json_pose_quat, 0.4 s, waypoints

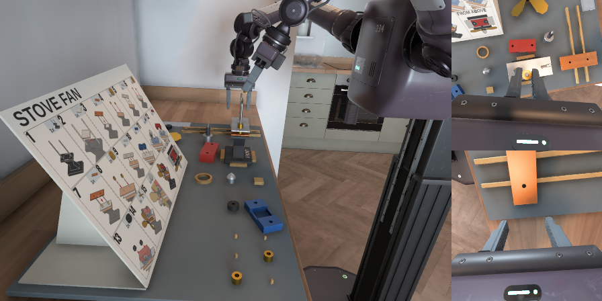R 456 -281 93, 0 0 -100, 100 -1 0, 62. L 445 12 228, 44 -11 -89, -25 -97 0, 14. Base. Camera 499 789 381, -1 -91 -40, -100 -2 5
{"right": {"position": [0.456, -0.281, 0.093], "rotation": [0.001, -0.710, -0.704, 0.000], "gripper": 0.062}, "left": {"position": [0.445, 0.012, 0.228], "rotation": [0.028, 0.964, -0.125, 0.231], "gripper": 0.014}, "base": [0.000, 0.000, 0.000]}

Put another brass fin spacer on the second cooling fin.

{"right": {"position": [0.455, -0.281, 0.093], "rotation": [0.001, -0.710, -0.704, -0.001]}, "left": {"position": [0.442, -0.034, 0.225], "rotation": [0.029, 0.964, -0.127, 0.232], "gripper": 0.000}}
